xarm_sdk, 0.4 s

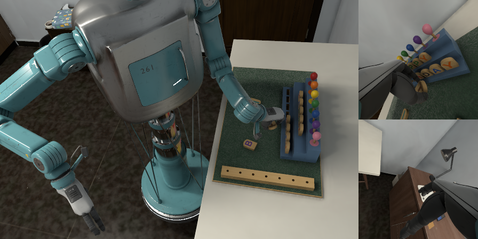R 367 -406 237, 0 0 -100, 100 0 0, 96, tips 15 -12 123, 21 106 124, 4 106 125. L 360 324 87, -14 18 -97, -23 -96 -15, 19, tips 15 -23 124, 15 -70 125, 6 -44 66. Camera 861 -284 1086, -58 25 -77, 52 84 -12
right.set_servo_cartesian([366.5, -406.1, 236.8, -180.0, 0.0, 90.1])
right.set_gripper_position(850)
right.move_thumb(15.0, -12.0, 123.1)
right.move_index(21.2, 105.6, 124.3)
right.move_middle(4.0, 106.3, 125.3)
left.set_servo_cartesian([360.2, 323.6, 87.4, -171.5, 10.2, -11.7])
left.set_gripper_position(168)
left.move_thumb(15.0, -22.9, 124.4)
left.move_index(14.8, -69.7, 125.2)
left.move_middle(6.3, -44.0, 66.5)

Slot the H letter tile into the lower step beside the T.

right.set_servo_cartesian([366.5, -405.9, 236.8, -180.0, 0.0, 90.1])
left.set_servo_cartesian([340.1, 364.6, 106.6, -172.4, -16.8, 9.2])
left.set_gripper_position(33)
left.move_thumb(15.9, -36.5, 121.3)
left.move_index(16.8, -57.2, 122.3)
left.move_middle(6.3, -44.5, 63.5)
